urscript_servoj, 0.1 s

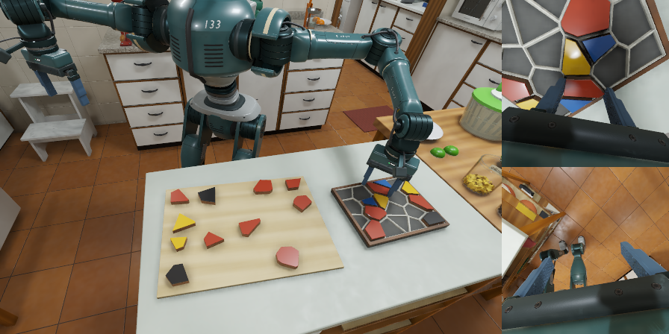R joints 108 63 -94 118 -77 97 -125, 385 -263 1082, 0 0 -100, 0 -100 0, 110. L joints 85 117 -102 100 -90 74 -31, 195 620 913, 0 0 -100, -23 -97 0, 63. Torso joints 423. Base. Camera 792 432 1441, -68 -24 -69, -37 93 5
servoj([1.8889, 1.1014, -1.6319, 2.0568, -1.3385, 1.7000, -2.1754]) # right
rq_move(0) # right
servoj([1.4922, 2.0474, -1.7776, 1.7410, -1.5794, 1.2879, -0.5429]) # left
rq_move(110) # left
set_torso([0.423])
set_base([0.000, 0.000, 0.0000])

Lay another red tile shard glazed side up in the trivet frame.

servoj([1.4907, 2.0507, -1.7779, 1.7482, -1.5878, 1.2811, -0.5370]) # left
rq_move(75) # left
set_base([0.000, 0.000, 0.0002])
